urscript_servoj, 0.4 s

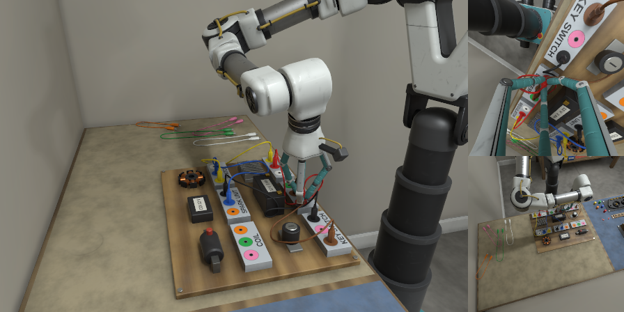R joints 62 38 -86 113 -105 99 -87, 293 -107 37, -24 -16 -96, 93 -31 -18, 6, tips 0 -8 198, 3 7 198, -13 2 199. Torso joints 465. Base. Camera 785 384 474, -48 -76 -44, -85 53 0
servoj([1.0827, 0.6551, -1.5092, 1.9752, -1.8287, 1.7198, -1.5143])
rq_move(246)
set_thumb([0.000, -0.008, 0.198])
set_index([0.003, 0.007, 0.198])
set_middle([-0.013, 0.002, 0.199])
set_torso([0.465])
set_base([0.000, 0.000, 0.0000])

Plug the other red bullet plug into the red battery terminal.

servoj([1.0812, 0.6593, -1.5108, 1.9766, -1.8309, 1.7177, -1.5155])
rq_move(233)
set_thumb([0.000, 0.009, 0.191])
set_index([-0.016, -0.010, 0.188])
set_middle([0.012, -0.007, 0.189])
